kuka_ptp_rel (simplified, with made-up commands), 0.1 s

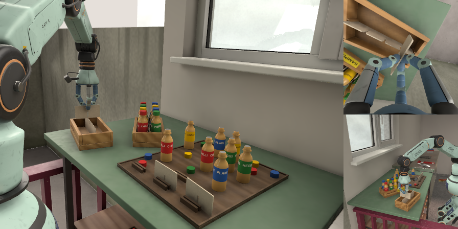R joints -47 50 61 -6 65 -19, 419 472 124, -2 -2 -100, 36 93 -3, 0, tips 0 -9 146, 5 4 145, -6 4 145. Torso joints 272. Base. Camera -105 -475 382, 71 65 -26, 68 -73 6

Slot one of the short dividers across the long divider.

PTP_REL {A1 0.07, A2 0.52, A3 0.03, A4 -0.02, A5 -0.54, A6 0.00}
GRIP(15.3)
SET_middle({middle_x -1.1, middle_y -0.1, middle_z 1.0})
